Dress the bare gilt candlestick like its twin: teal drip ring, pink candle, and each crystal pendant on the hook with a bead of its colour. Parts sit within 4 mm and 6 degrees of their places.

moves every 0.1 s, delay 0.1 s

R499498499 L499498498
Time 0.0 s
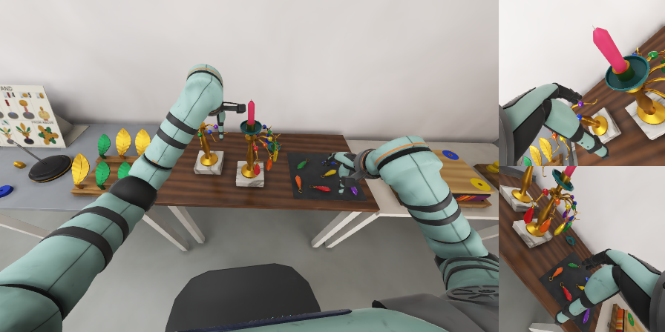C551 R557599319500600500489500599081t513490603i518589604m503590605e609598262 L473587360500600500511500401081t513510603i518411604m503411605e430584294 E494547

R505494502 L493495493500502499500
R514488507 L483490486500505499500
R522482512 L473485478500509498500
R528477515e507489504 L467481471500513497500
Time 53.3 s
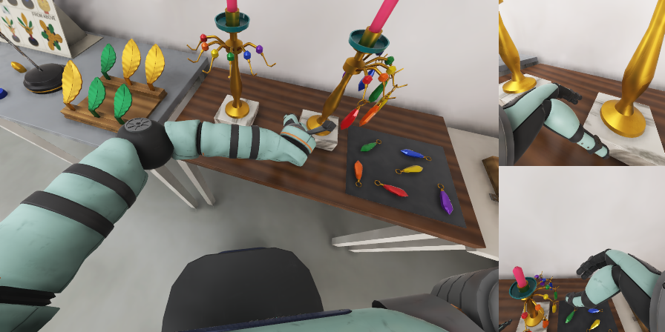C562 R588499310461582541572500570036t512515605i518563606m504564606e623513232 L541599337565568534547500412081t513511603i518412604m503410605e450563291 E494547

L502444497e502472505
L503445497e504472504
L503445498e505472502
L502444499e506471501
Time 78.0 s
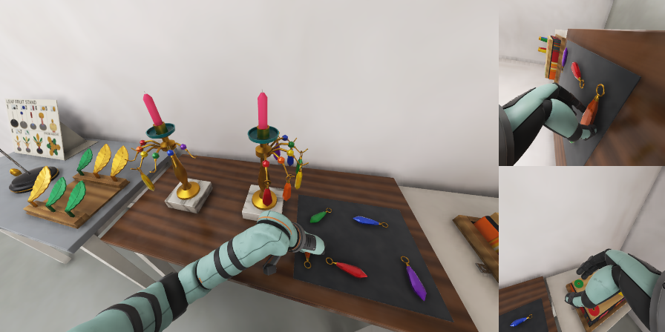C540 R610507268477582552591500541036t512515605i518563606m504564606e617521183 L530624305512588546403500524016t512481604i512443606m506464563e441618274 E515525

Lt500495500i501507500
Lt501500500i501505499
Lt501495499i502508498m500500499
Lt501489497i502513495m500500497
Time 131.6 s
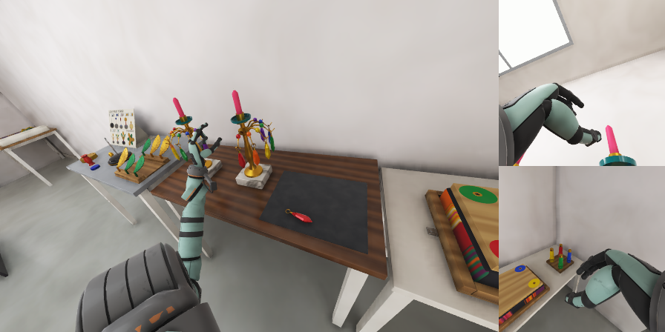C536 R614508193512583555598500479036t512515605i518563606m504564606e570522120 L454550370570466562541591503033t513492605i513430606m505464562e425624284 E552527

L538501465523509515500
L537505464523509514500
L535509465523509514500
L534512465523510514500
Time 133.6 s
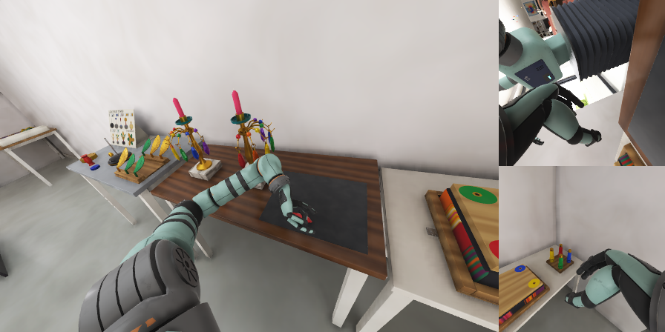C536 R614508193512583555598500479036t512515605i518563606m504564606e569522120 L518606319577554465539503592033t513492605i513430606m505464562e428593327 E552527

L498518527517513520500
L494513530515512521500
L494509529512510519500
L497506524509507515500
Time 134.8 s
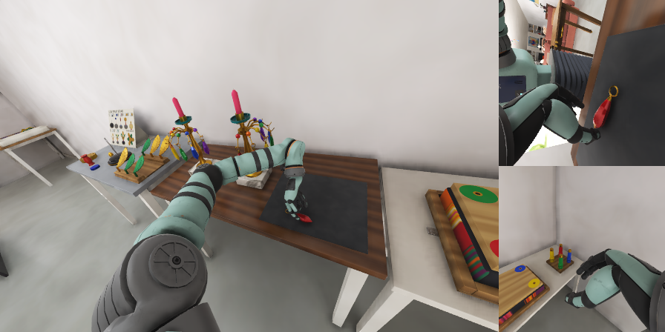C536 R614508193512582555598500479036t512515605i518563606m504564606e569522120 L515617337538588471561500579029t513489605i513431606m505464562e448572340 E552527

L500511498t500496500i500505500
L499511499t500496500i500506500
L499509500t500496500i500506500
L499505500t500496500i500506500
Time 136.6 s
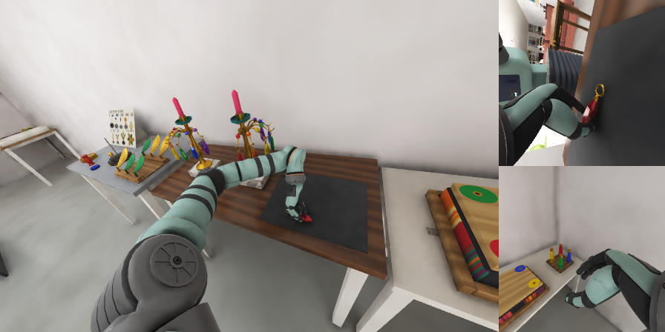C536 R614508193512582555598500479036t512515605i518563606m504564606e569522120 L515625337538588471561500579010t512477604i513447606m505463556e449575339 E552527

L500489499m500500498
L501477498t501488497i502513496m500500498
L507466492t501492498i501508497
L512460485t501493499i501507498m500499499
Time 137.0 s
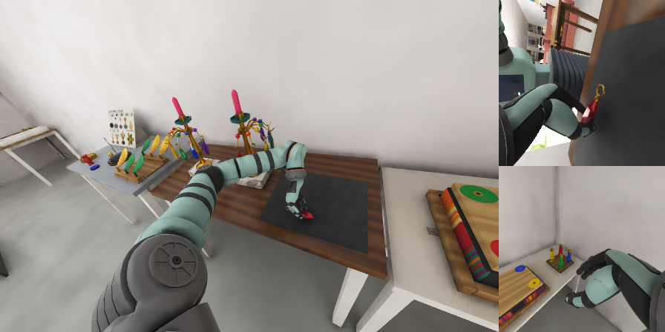C536 R614508193512583555598500479036t512515605i518563606m504564606e569522119 L516618336538588471561500579010t512478604i513447606m505463554e449573340 E552527

L516456481m500499500
L519455479t501491498i502509498e518494501
L521456479t501490497i502510497
L521456478t501488497i502512497
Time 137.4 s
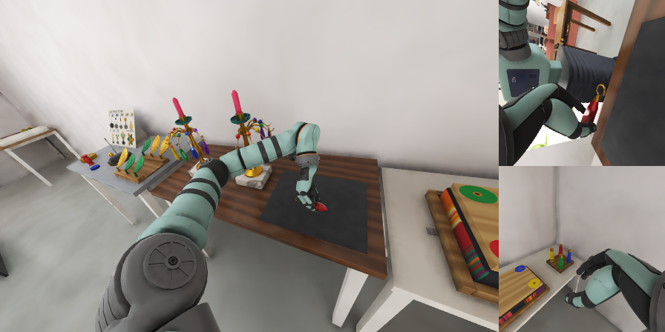C536 R614508193512582555598500479036t512515605i518563606m504564606e569522120 L524599328538588471561499579011t513478605i513447606m505462554e454569341 E552527

L520456478t501488497i501513496m500500499
L520456478t501486496i501514495
L520456478i502515495
L520455479
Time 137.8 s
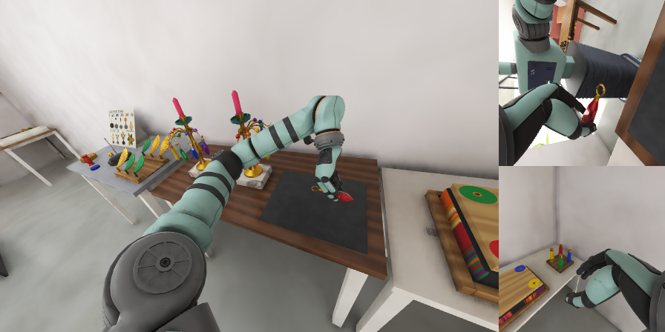C536 R614508193512583555598500479036t512515605i518563606m504564606e569522120 L534580318538588471561500579011t513478604i513447606m505462553e465564341 E552527

L520455479
L520455479
L519455480499500499500e533480490
L518456481
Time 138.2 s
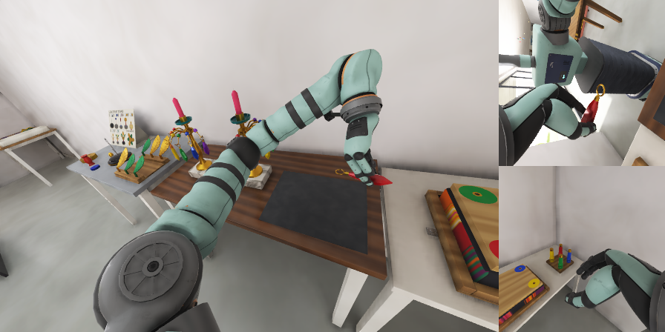C536 R614508193512583555598500479036t512515605i518563606m504564606e569522120 L544560309538588471561500579010t513478604i513447606m505462553e479555339 E552527

L516462484
L512470487
L505484493
L500494498
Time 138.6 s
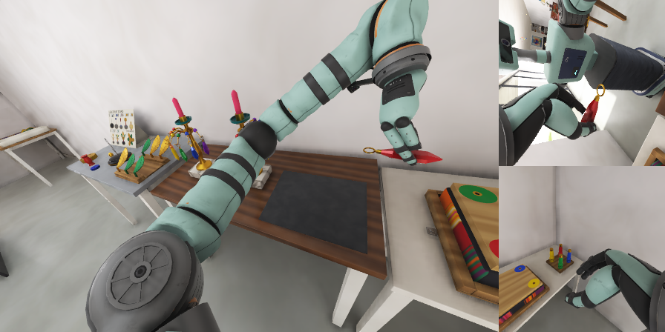C536 R614508193512582555598500479036t512515605i518563606m504564606e569522120 L550545303538588471561500579010t513478604i513447606m505462553e489545334 E552527

hold
hold
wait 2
L498499500
L497500500
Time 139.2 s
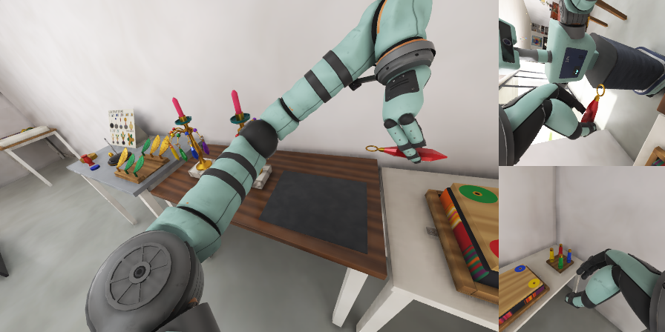C536 R614508193512582555598500479036t512515605i518563606m504564606e569522120 L550545302538588471561500579010t513478604i513447606m505462553e490544334 E552527

hold
hold
hold
B501501502
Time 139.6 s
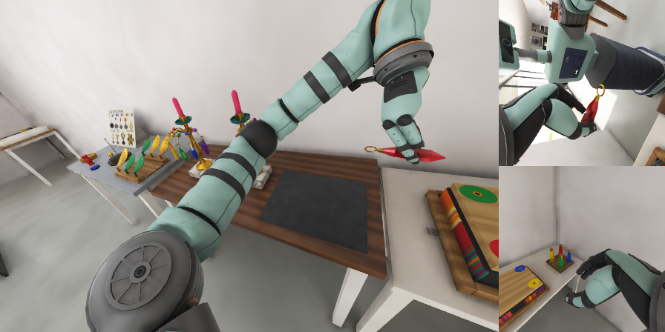C536 R614508193512582555598500479036t512515605i518563606m504564606e569522120 L550545303538588471561500579010t513478604i513447606m505462553e490545334 E552527

B502505509
B505512520
B508518530
Lt501488497i502512496 B510523539
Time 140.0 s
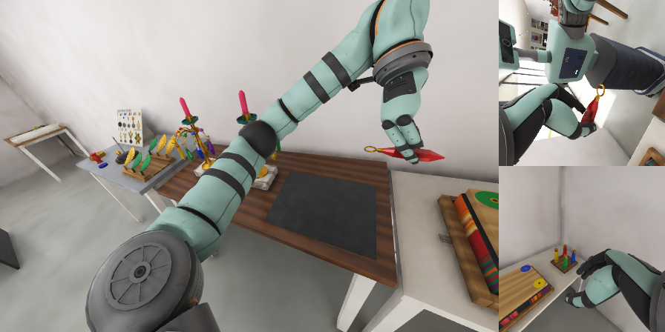C535 R614508193512582556598500479036t512515605i518563606m504564606e568522119 L550545303538588471561499579010t513478604i513447606m505462553e491545334 E552527

Lt501492498i501508498 B512529548
Lt501493498i501507498m500500501 B513534555
B515537562
L497498500i501507498 B516541568
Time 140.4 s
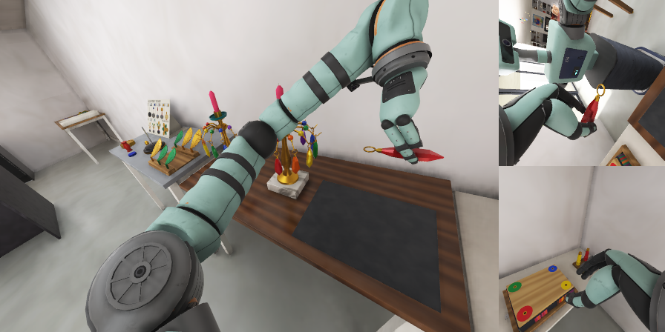C536 R614508193512583555598500479036t512515605i518563606m504564606e567522116 L550545303538588471561500579011t513478604i513447606m505462553e493545332 E552527

Lm500500501 B517544573
B517546575
B518547577
B518547578
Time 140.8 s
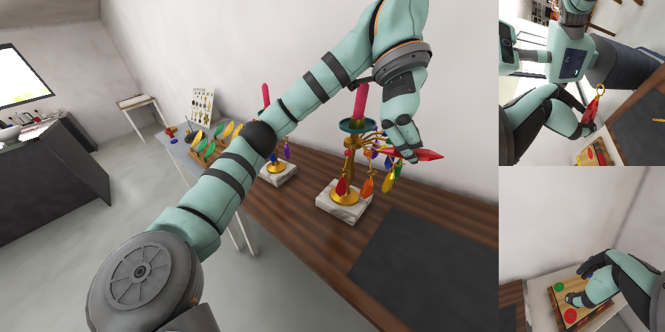C536 R614508193512583555598500479036t512515605i518563606m504564606e566522114 L550545303538588471561500579011t513478604i513447606m506462554e494544330 E552527

B517546577
B517545574
B516543570
B515540566
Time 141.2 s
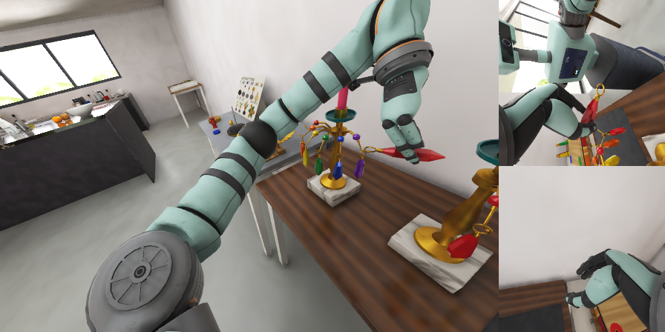C536 R614508192512583555598500479036t512515605i518563606m504564606e568521119 L550545302538588470561500579011t513478604i513447606m506462554e489544333 E552527

B514535560
B513531552
B511526544
B508521535
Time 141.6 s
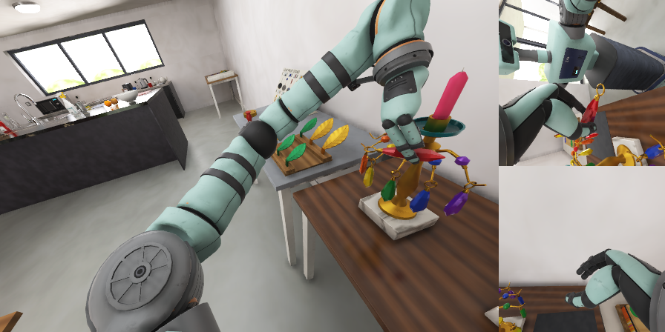C536 R614507192512583555598500479036t512515605i518563606m504564606e568521115 L550545302538587470561500579011t513478604i513447606m506462554e492544331 E552527

B506515525
B504509515
hold
hold
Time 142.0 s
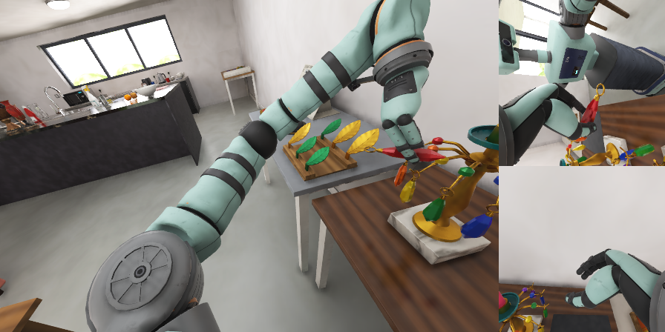C536 R614507192512583555598500479036t512515605i518563606m504564606e569521118 L550545302538587470561500579011t513478604i513447606m506462554e491544333 E552527

hold
hold
hold
hold
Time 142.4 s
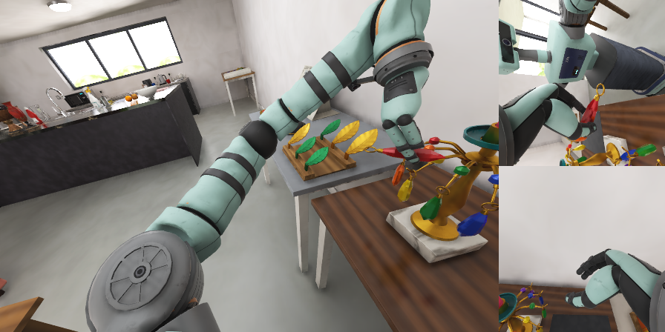C536 R614508193512582555598500479036t512515605i518563606m504564606e569522120 L550545303538588471561500579011t513478604i513447606m506462554e490545334 E552527

E491498
E468493
E435485
E403478
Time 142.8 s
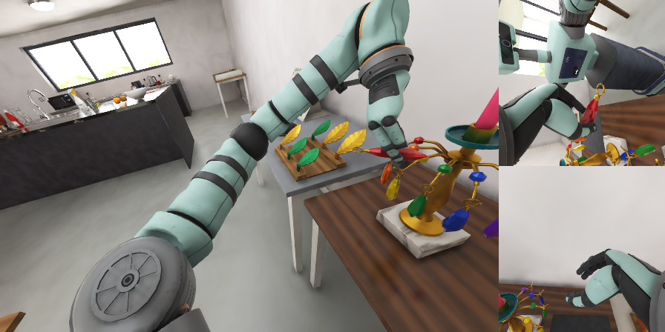C536 R616508202508582556599500487036t512515605i518563606m504564606e577522125 L544545306540588474555500583011t513478604i513447606m506462554e482545333 E547526

E378472
E365469
E367469
Lt499493499 E383473
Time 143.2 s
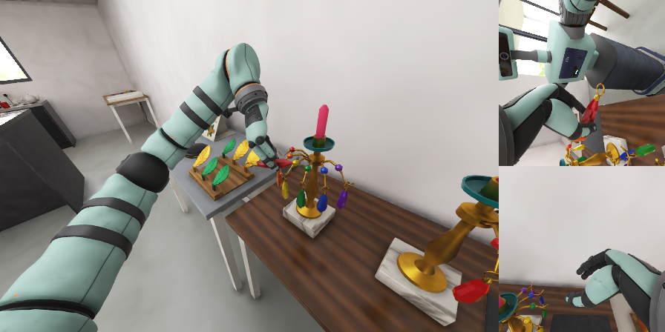C533 R612509263479582552593500538036t512515605i518563606m504564606e615523178 L497547319548588497506500600011t513478604i513447606m506462554e430546310 E517519

E411479
E446487
hold
hold
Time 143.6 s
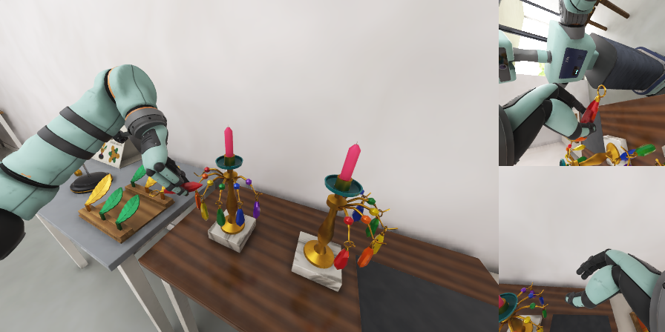C529 R590512301462582541573500568036t512515605i518563606m504564606e624526222 L463549312546588514470500596011t512478605i513447606m506462554e403548281 E496514

hold
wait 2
Lt501492498
L499499499500499500500
L497501502499493502500
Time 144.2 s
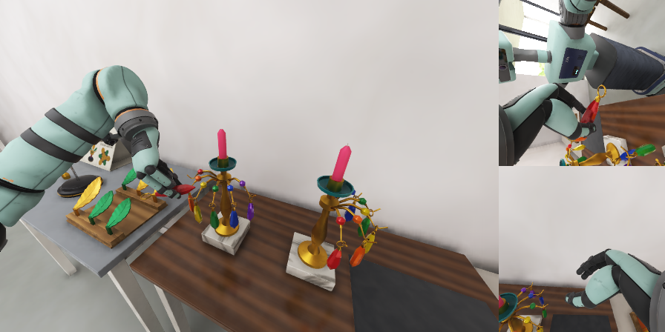C529 R589512303461582541572500569036t512515605i518563606m504564606e624526225 L462549312546588515469500595011t512478605i513447606m506462554e402549279 E495514

L494503505497486505500
L493504505495480506500
L494504504493476506500
L494504505492474506500
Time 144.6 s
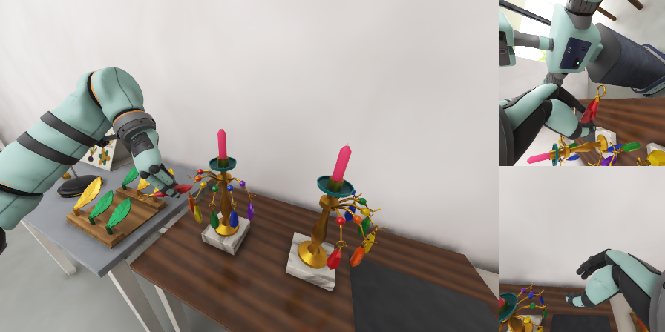C529 R589512303461582541572500569036t512515605i518563606m504564606e624526225 L460551314537591519451502587011t512478604i513447606m506462554e401551279 E495514

L493503505492473505500t501493499
L492501505492473503500t502493499
L492501506492473502500t502491498i502509497e499515499
L491501506491474500500t501493498i501507498
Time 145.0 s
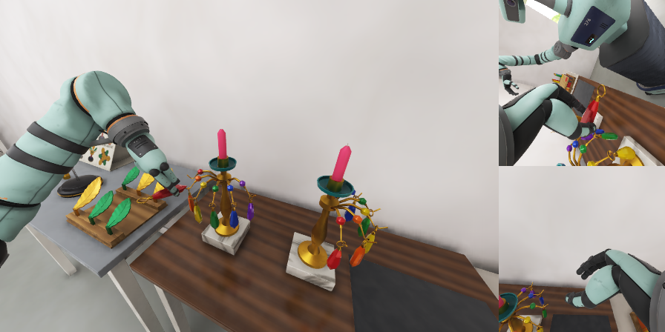C529 R589512303461582541572500569036t512515605i518563606m504564606e624526225 L456553317522596519420506559011t513478605i513447606m506462554e399557277 E495514

L491500506490474499500t501491498i501508498
L491499507490474498500t500493498i500507498m500500499
L490499508490474497500t500492498i501508498
L489501509489474496500t500493498m500500501
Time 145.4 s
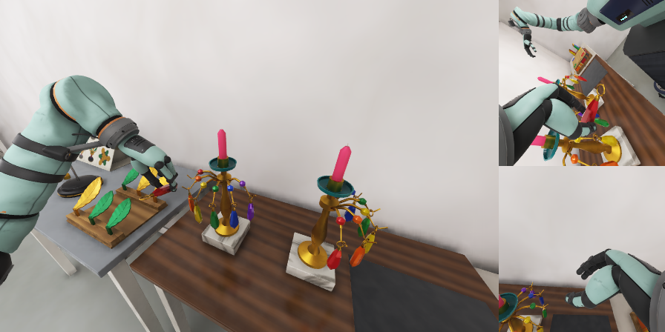C529 R589512303461582541572500569036t512515605i518563606m504564606e624526225 L452554320516598512403513521011t513478604i513447606m506462554e398563276 E495514

L489501511489474495500m500500501
L490502512488475494500i501507498
L490504514487476493500
L489506516487477492500e505515500
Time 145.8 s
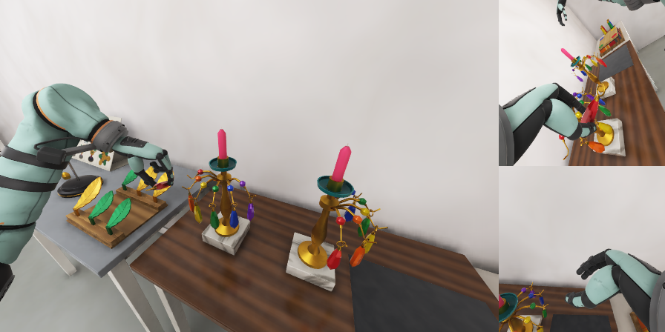C529 R589512303461582541572500569036t512515605i518563606m504564606e624526225 L448555325521598502405521478011t513478604i513447606m506463554e397568275 E495514

L489508517486477492500t501492499i501508498
L489511520485477492500t501491498i501509497
L490514522485478491500t501489498i502511497m500500499
L490517525485479490500t501488497i502512497
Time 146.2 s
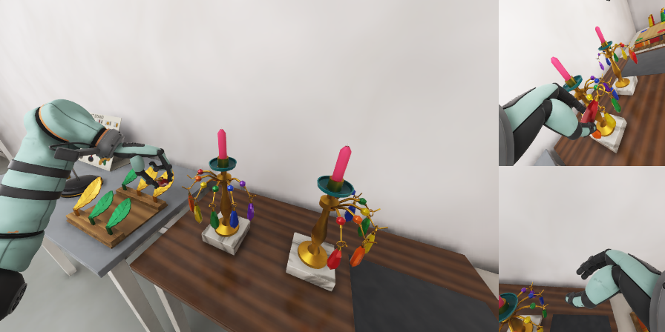C529 R589512303461582541572500569036t512515605i518563606m504564606e624526225 L444559333535593490422523442011t513478604i513447606m506463554e399574275 E495514

L490519527485479491500t501486496i502513496
L489520529485478491500t501485496i502514495m500500499
L489521530486478491500
L489523531487477491500
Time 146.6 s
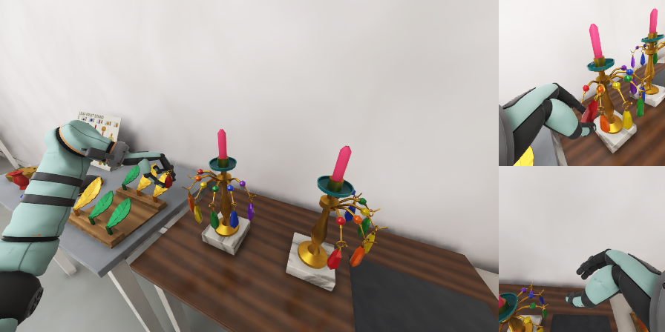C529 R589512303461582541572500569036t512515605i518563606m504564606e624526225 L440566344551584483445516418010t513478604i513447606m506463553e403579276 E495514

L491524531488477492500
L502523523491483494500
L511519514494489496500e518512504
L509511506e513508503
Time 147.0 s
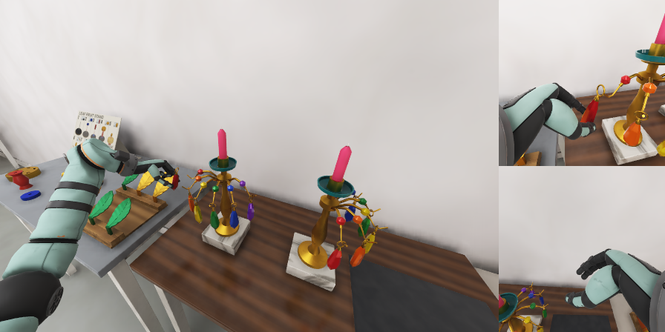C529 R589512303461582541572500569036t512515605i518563606m504564606e624526225 L437577358567573487477503403010t513478604i513447605m506463553e408582277 E495514

L503502501500498500500t502488497i502512497
Lt501492498i501508498
Lt501493498i501507498m500500501
hold
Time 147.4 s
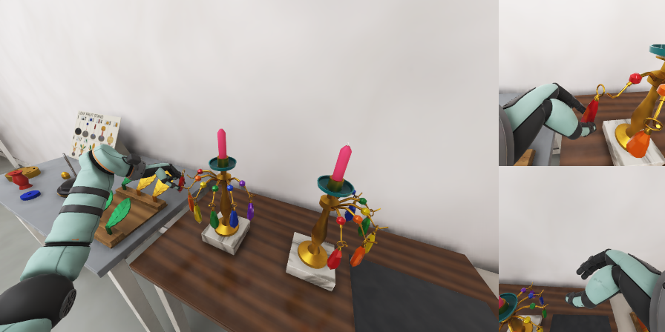C529 R589512303461582541572500569036t512515605i518563606m504564606e624526225 L440581361570571489484500401011t513478604i513447606m506463553e411584278 E495514

hold
L503500499501501497500m500500501
L506502498502501495500
L507504498501500494500
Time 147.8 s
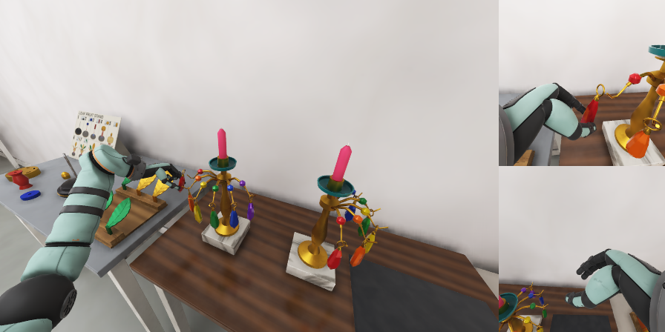C529 R589512303461582541572500569036t512515605i518563606m504564606e624526225 L440581361571570489484501401011t513478604i513447606m506463554e411585278 E495514

L508505497500500493500
L508505497499500493500
L508505497499500494500
L508506497499500494500
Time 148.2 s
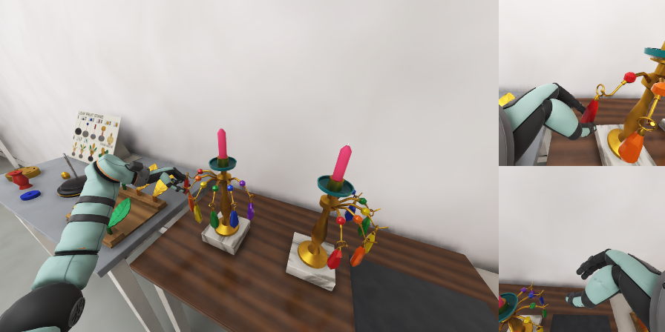C529 R589512303461582541572500569036t512515605i518563606m504564606e624526225 L444584360577563489484503401011t513478604i513447606m506463554e414589277 E495514

L507506497499500494500
L507504498499500493500
L507503498499500492500
L506502497499500492500
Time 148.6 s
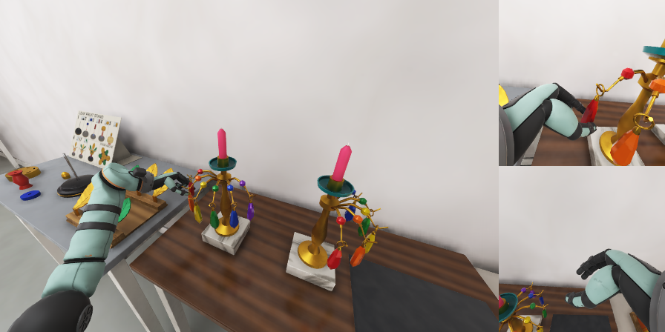C529 R589512303461582541572500569036t512515605i518563606m504564606e624526225 L448587360583555488484503401011t513478604i513447606m506463554e417593275 E495514

L506501497499500493500
L503502498
L501502499
L500501499
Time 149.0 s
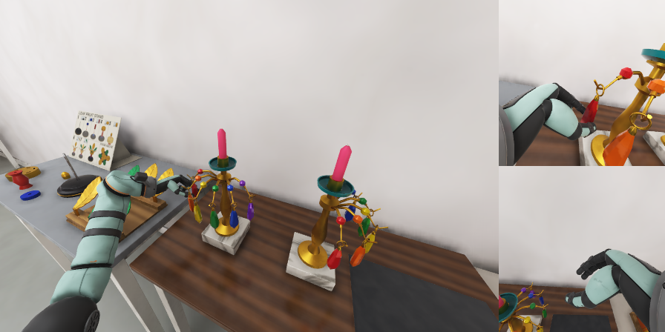C529 R589512303461582541572500569036t512515605i518563606m504564606e624526225 L451588359588546488485503401011t513478604i513447606m506463554e419596274 E495514

hold
Lt500491498i501508498
Lt500489498i501509498
Lt500491498i501508498
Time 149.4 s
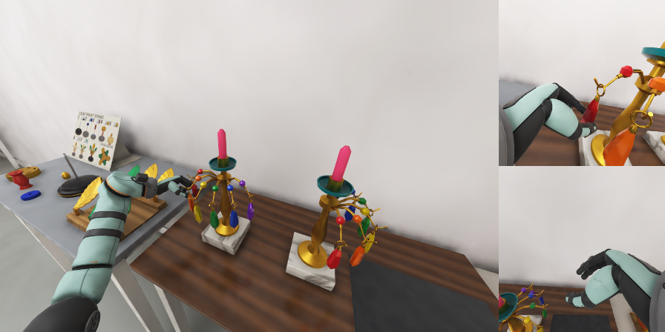C529 R589512303461582541572500569036t512515605i518563606m504564606e624526225 L451588360588546488485503401011t513478604i513447606m506463554e419596275 E495514

Lt500497499i500503499
Lt500501500i500499500
Lt500501500i500498500
Lt500502500i500498500
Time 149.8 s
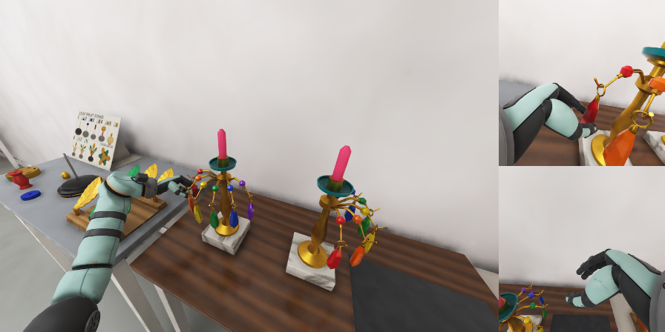C529 R589512303461582541572500569036t512515605i518563606m504564606e624526225 L451588360588546488485503401013t514480604i513446606m506463554e419596275 E495514

Lt500502500i500498500
Lt500506500i500493500m500500501
Lt499506500i500492500m500499503
Lt499503500m500501506
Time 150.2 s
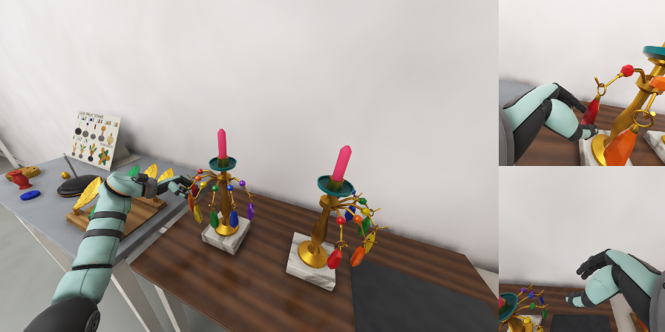C529 R589512303461582541572500569036t512515605i518563606m504564606e624526225 L451588360588547488485503401019t514483604i513441606m506463555e420596274 E495514

Lm500501506
hold
Lm500500502
hold
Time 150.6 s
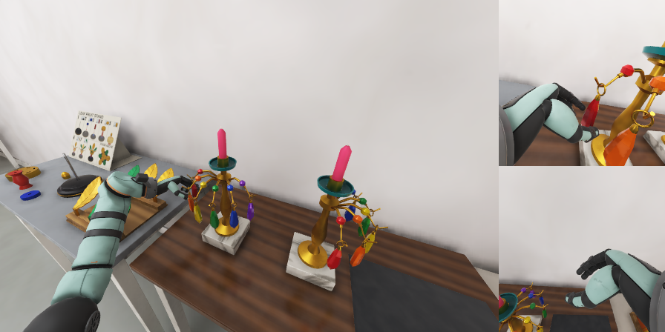C529 R589512303461582541572500569036t512515605i518563606m504564606e624526225 L451588360588547488485503401023t513485604i513436606m506463562e420596274 E495514

hold
Lm500500501
R499500500499499500500t500499500i500502500m499501500 L498498499
R500505511496496500500t500493500i500507500m499507500 L489497500
R502512523492493500500t500488500i500513500m500512500 L479495502
R504521533488489500500t500484500i500516500m500516500 L468493505499500500500
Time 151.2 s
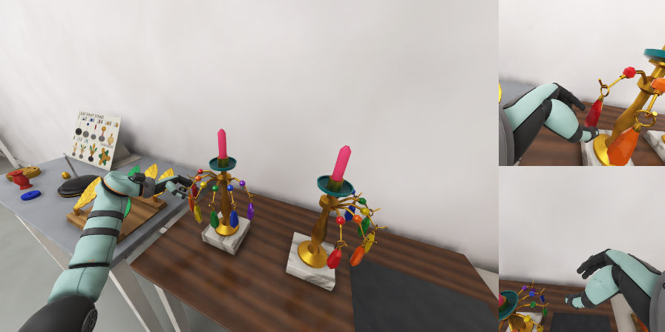C529 R589514307459584535569503572044t512511605i518568606m503568606e624526228 L448588360588546487484503401023t513485604i513436606m506463562e418595275 E495514

R505528539486485500500t501482499i500517499m500517499 L460491506499500501500
R507534537486485500500t501486498i500513498m500514499 L461491504499500502500
R508538532487486500500 L467492502499500502500
R507542525488486501500 L481494499499500502500
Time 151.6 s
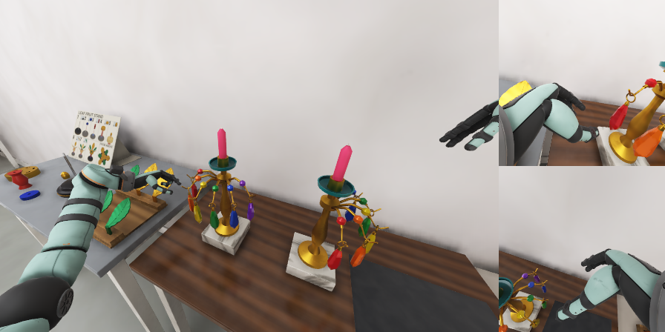C529 R591526320454588510554518582081t513493604i518587605m503586605e623532245 L433585362587547487484501401023t513485604i513436606m506463562e410585277 E495514

R504545520489486502500 L494496498
R501547516491486503500t500499500
R499549512493485504500
R495549509495485506500
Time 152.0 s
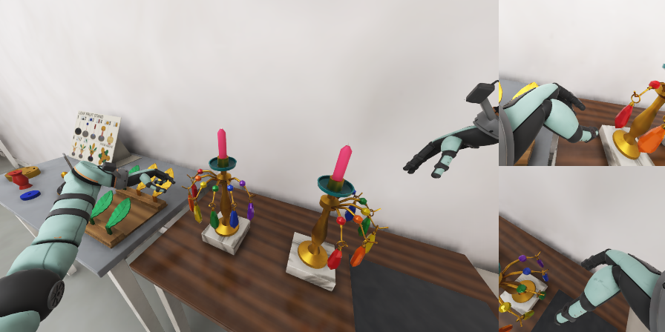C529 R593549330452586481531536588081t513489603i518587605m503589605e622539254 L428584362586549486484500401023t513485604i513436606m506463562e408580277 E495514

R490548507496484508500
R487547506498483511500
R484547505500484513500
R482547505503485515500
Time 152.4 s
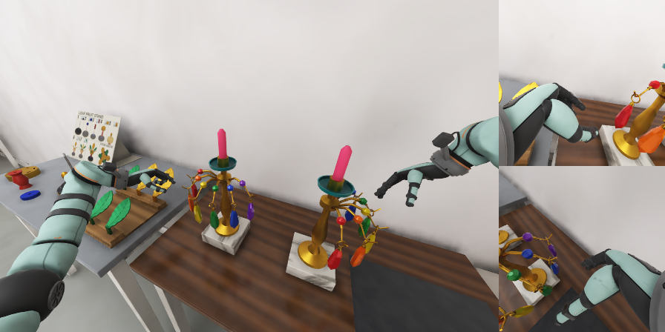C529 R589571334447577464502543590081t513489603i518587605m503589605e622550258 L428584362586549486484500401023t513485604i513436606m506463562e408580277 E495514

R481547505505486516500
R481546505507487517500
R481546505508489518500
R483547505509493518500
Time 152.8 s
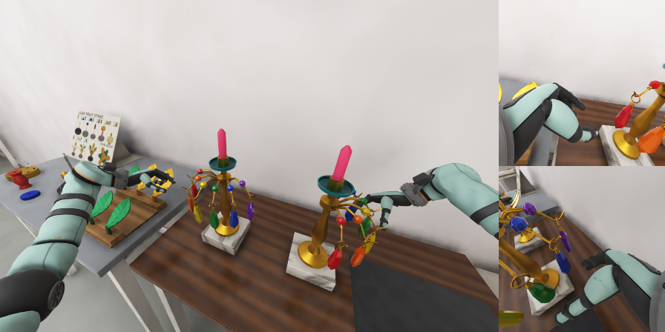C529 R580593336437565457472533590081t513489603i518587605m503589605e620567261 L428584362586549486484500401023t513485604i513436606m506463562e408580277 E495514

R484548504510495517500
R485548503511497515500
R485546503510500513500
R485538501508501510500
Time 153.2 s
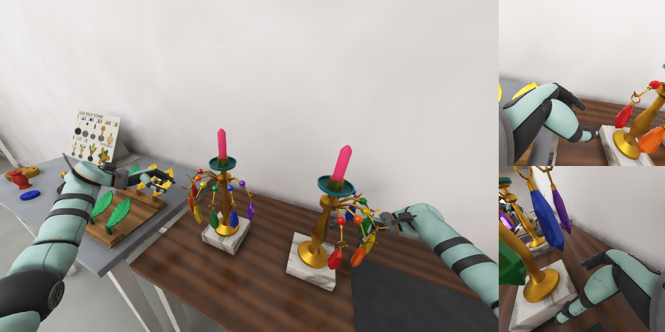C529 R573614338424553462461510591081t513489603i518587605m503589605e614588261 L428584362586549486484500401023t513485604i513436606m506463562e408580277 E495514

R486527498506501507500
R491514497
hold
R499498499
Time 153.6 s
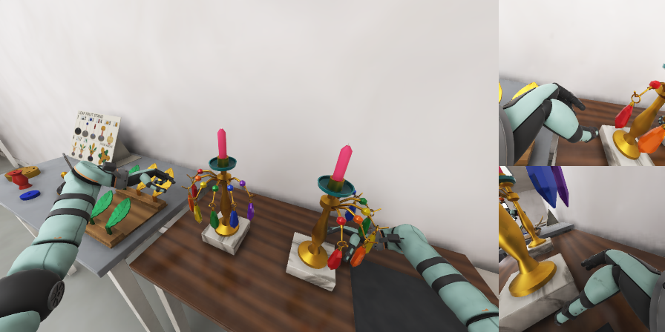C529 R568625339419548466461500592081t513489603i518587605m503589605e608599260 L428584362586549486484500401023t513485604i513436606m506463562e408580277 E495514

hold
hold
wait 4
R494499496
R488501493
